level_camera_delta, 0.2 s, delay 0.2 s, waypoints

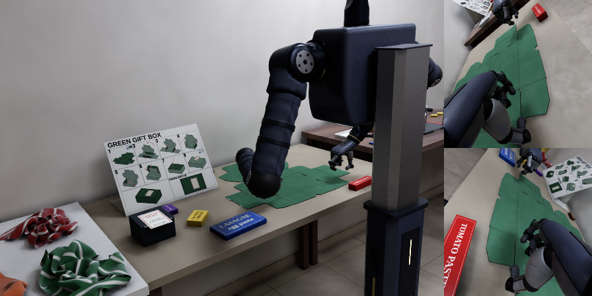R 468 615 1619, -10 99 -4, -95 -11 -30, 28, tips 16 17 107, 16 77 108, 6 44 74, -10 40 66, -21 39 60. L 149 618 1413, 7 99 8, -67 10 -74, 28, tips 16 -17 107, 16 -77 108, 6 -44 74, -10 -40 66, -22 -39 60. Base. Camera 658, -2 28 96, 100 7 0

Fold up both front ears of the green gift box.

R500502500501500500499t500500500i499500500m500500500r499500500l500500500 L500500500500500500499t500500500i500500500m500500500r500500500l501500499 B500500501
